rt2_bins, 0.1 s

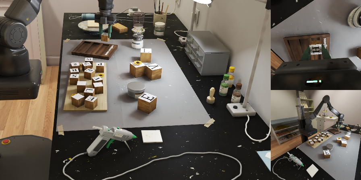R 502 363 83, 0 0 -100, 93 -36 0, 37. Base. Camera 371 -1443 764, 15 86 -49, 99 -15 5

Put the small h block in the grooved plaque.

0 128 128 122 131 136 128 192 128 128 128
